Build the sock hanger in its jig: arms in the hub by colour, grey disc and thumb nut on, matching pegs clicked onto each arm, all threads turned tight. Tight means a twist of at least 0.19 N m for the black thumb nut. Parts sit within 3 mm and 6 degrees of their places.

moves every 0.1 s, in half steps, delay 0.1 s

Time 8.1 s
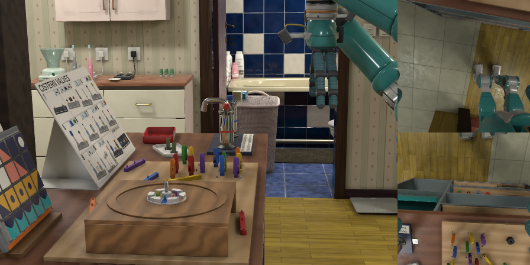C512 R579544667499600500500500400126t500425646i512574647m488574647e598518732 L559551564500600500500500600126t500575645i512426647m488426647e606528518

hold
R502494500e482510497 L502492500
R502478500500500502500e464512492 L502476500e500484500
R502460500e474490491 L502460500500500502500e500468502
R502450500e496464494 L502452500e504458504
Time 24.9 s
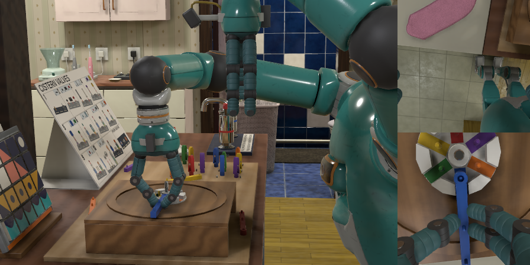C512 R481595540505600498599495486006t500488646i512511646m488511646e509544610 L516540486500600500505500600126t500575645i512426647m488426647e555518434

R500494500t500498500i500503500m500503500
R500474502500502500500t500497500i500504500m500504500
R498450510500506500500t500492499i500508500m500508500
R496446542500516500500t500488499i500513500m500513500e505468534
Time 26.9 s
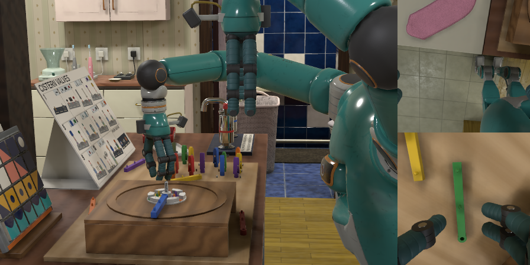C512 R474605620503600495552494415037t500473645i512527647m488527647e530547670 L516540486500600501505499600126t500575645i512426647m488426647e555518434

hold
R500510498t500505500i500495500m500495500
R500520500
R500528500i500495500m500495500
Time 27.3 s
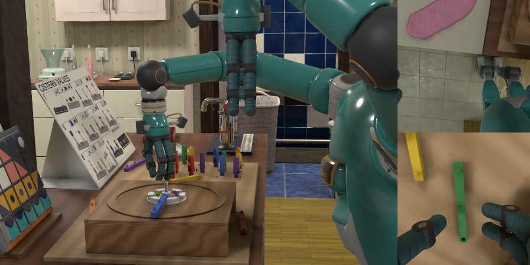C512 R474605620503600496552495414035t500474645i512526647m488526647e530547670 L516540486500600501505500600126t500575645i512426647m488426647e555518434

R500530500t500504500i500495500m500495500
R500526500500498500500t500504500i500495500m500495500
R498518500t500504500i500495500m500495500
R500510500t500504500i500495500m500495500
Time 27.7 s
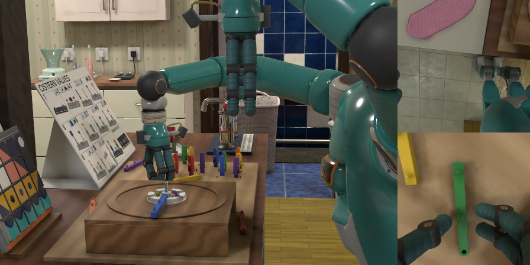C512 R474611620503600496552495415023t500480645i512519647m488519647e530549670 L516540486500600500505500600126t500575645i512426647m488426647e555518434

Rt500504500i500495500m500495500
Rt500504500i500495500m500495500
Rt500504500i500495500m500495500
Rt500504500i500495500m500495500
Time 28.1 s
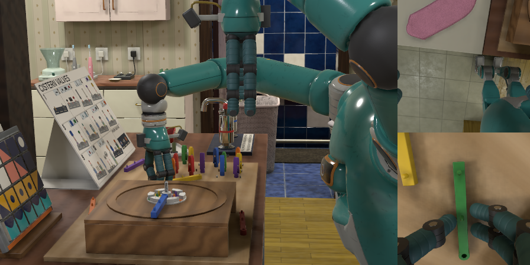C512 R474613620503600496552495415012t500484645i512514647m488514647e530550670 L516540486500600500505500600126t500575645i512426647m488426647e555518434

Rt500502500i500495500m500495500
Rt500502499i500498499m500498499
Rt500507497i500495497m500495497
R498494500t500512495i500492496m500492496
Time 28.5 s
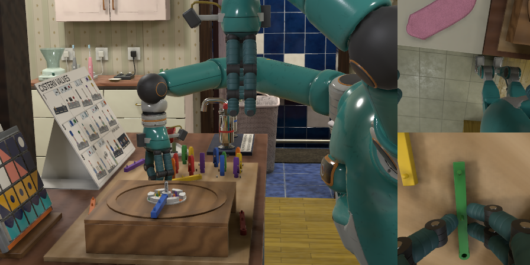C512 R474612620503600496552495415008t500486646i512511647m488511647e530550670 L516540486500600500505500600126t500575645i512426647m488426647e555518434

R500486500t500513494i500491496m500491496
R500472500
R500464500m500491496e502480498
R500460498i500491496e502476496
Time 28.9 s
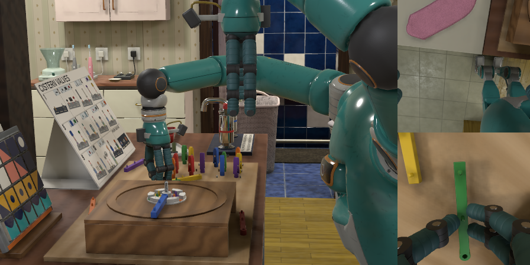C512 R474608620503600496552495415006t500487645i512510646m488510646e530549670 L516540486500600500505500600126t500575645i512426647m488426647e555518434

R500466498
R500480500
R500496500
hold
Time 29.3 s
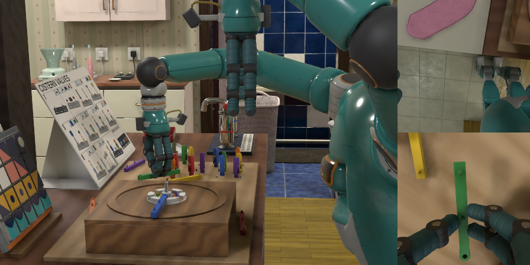C512 R474603620503600496552495415006t500487645i512510646m488510646e530545670 L516540486500600500505500600126t500575645i512426647m488426647e555518434

hold
R499482488500522500500
R499466474500546500500
R496464456500566500500
R495472442500580500500
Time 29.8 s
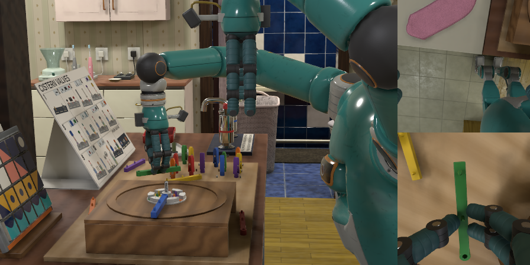C512 R473599617502600495538495408006t500487645i512510646m488510646e530544668 L516540486500600500505500600126t500575645i512426647m488426647e555518434

R495478434500588500500e476480463
R495482432500590500500e474476457
R495482432500590500500e476478457
R495482434500588500500e478480457
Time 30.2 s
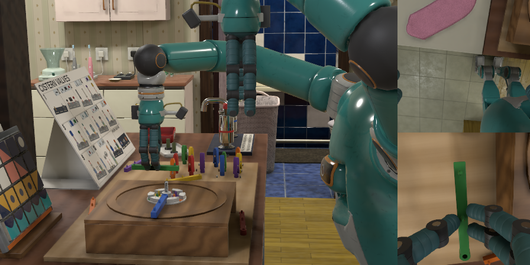C512 R472594604499600495477495403006t500487645i512510646m488510646e525540661 L516540486500600500505500600126t500575645i512426647m488426647e555518434

R495486434500588500500e478480453
R495486432500588502500
R495486432500590502500
R495486432498590500500
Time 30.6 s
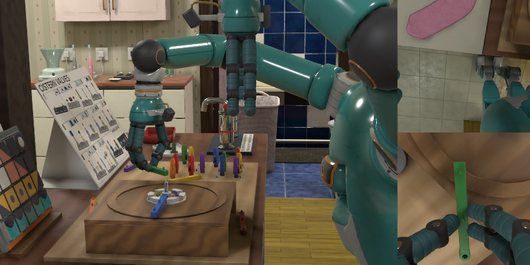C512 R471591589496600496423495437006t500487645i512510646m488510646e520536651 L516540486500600500505500600126t500575645i512426647m488426647e555518434

R495486432498590500500e483476439
R495488432500588502500
R495488432500588502500
R495492434498588500500
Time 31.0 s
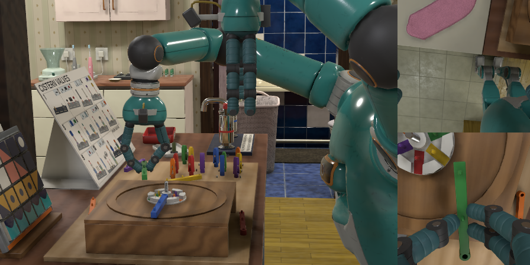C512 R470587574494600499400494498006t500487645i512510646m488510646e516531637 L516539486500600500505500600126t500575645i512426647m488426647e555518434

R495490432498590502500e491484426
R495492432500590502500e495484420
R495498432500588502500e499488420
R495510438498582502500
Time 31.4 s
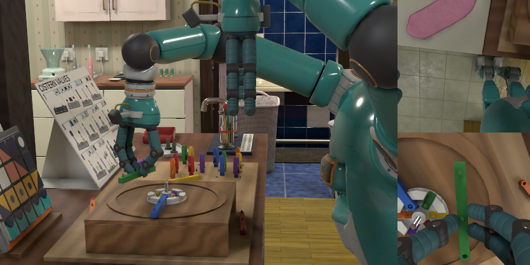C512 R469586560494600502420494559006t500487645i512510646m488510646e514528622 L516540486500600500505500600126t500575645i512426647m488426647e555518434

R496524458498564502500
R497534478500542502500
R498528494500522500500
hold
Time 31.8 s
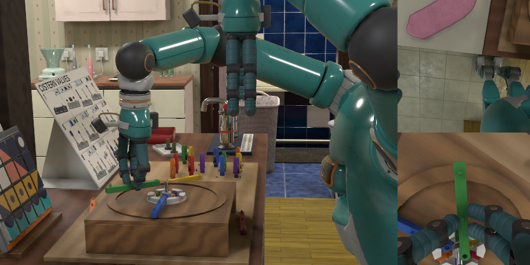C512 R468590550495600504456494590006t500487645i512510646m488510646e513530611 L516540486500600500505500600126t500575645i512426647m488426647e555518434

hold
hold
R502502498
R502504498498500502500
